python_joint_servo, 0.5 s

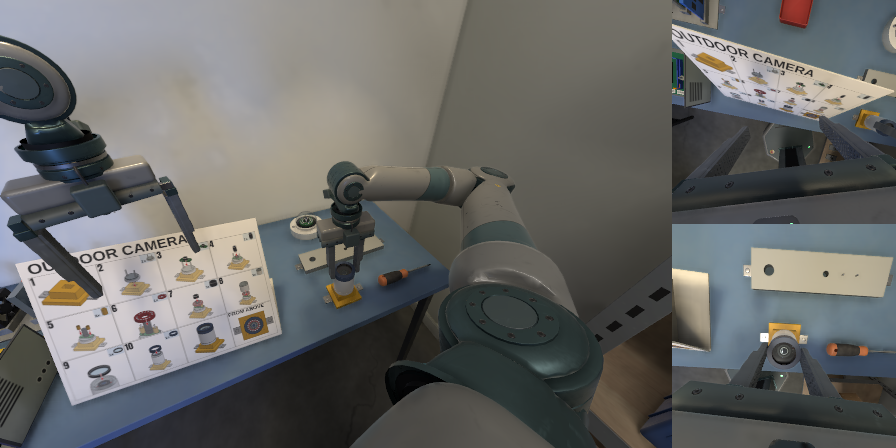R joints 71 74 -64 138 92 -99 88, 396 -366 105, 0 0 -100, -42 -91 0, 59. L joints 112 14 -86 98 -68 96 -94, 522 -20 289, 0 0 -100, 0 -100 0, 128. Torso joints 688. Base. Camera 117 -63 568, 57 -56 -60, -70 -72 0
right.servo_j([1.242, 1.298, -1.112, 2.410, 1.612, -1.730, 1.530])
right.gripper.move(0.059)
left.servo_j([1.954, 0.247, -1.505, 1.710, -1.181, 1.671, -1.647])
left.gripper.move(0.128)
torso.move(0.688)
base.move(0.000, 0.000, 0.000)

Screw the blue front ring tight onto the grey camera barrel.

right.servo_j([1.239, 1.297, -1.109, 2.410, 1.613, -1.731, 1.674])
right.gripper.move(0.074)
